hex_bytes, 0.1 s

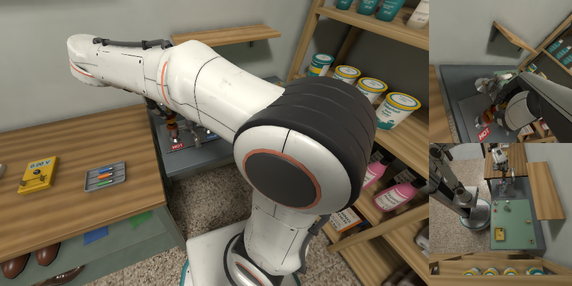R -168 402 501, 6 100 7, 58 -9 81, 14, tips 21 50 176, 34 85 178, 9 85 177, -14 61 80, -31 59 72. Base. Head -17 49. Camera 1416, 0 75 66, 100 0 0

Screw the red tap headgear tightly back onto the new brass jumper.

8007FB81E800800800FFF800800800800800800800800800800800800800800800800800800800800
